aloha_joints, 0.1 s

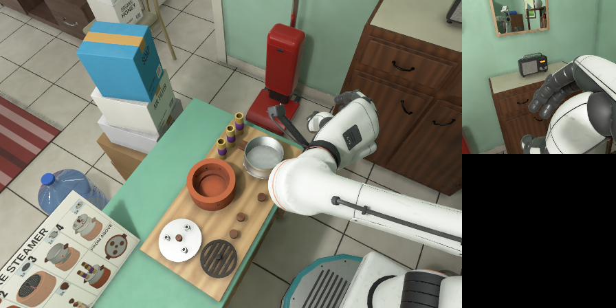R joints -12 -16 112 -109 123 104, 452 -182 505, 44 -58 -69, -58 -76 27, 39, tips 22 36 176, 34 95 178, 9 97 178, -14 57 94, -30 56 85. Torso joints 476. Camera 356 289 1090, 32 -38 -87, -82 -57 -5
[-0.211, -0.281, 1.952, -1.894, 2.145, 1.818, 0.28, 0.022, 0.036, 0.176, 0.034, 0.095, 0.178, 0.009, 0.097, 0.178, -0.014, 0.057, 0.094, -0.030, 0.056, 0.085, 0.476]

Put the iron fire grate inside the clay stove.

[-0.200, -0.319, 1.937, -1.761, 2.017, 1.724, 0.28, 0.022, 0.037, 0.176, 0.034, 0.094, 0.178, 0.009, 0.096, 0.178, -0.014, 0.056, 0.094, -0.030, 0.056, 0.085, 0.476]
